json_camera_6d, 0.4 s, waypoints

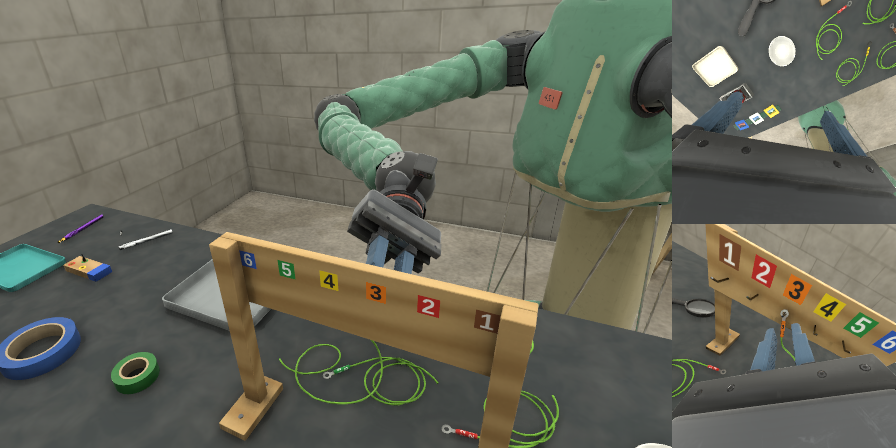R 54 72 461, -23 65 -72, -85 -50 -18, 22. L 368 -6 312, 6 88 48, -38 -42 82, 110. Camera 477, -6 -88 -48
{"right": {"position": [0.054, 0.072, 0.461], "rotation": [0.480, -0.572, -0.665, -0.847, -0.500, -0.181], "gripper": 0.022}, "left": {"position": [0.368, -0.006, 0.312], "rotation": [-0.924, 0.229, -0.306, -0.378, -0.425, 0.823], "gripper": 0.110}}

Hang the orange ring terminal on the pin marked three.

{"right": {"position": [0.085, 0.037, 0.510], "rotation": [0.480, -0.572, -0.665, -0.847, -0.500, -0.181], "gripper": 0.023}, "left": {"position": [0.369, -0.007, 0.312], "rotation": [-0.924, 0.228, -0.307, -0.378, -0.424, 0.823], "gripper": 0.110}}
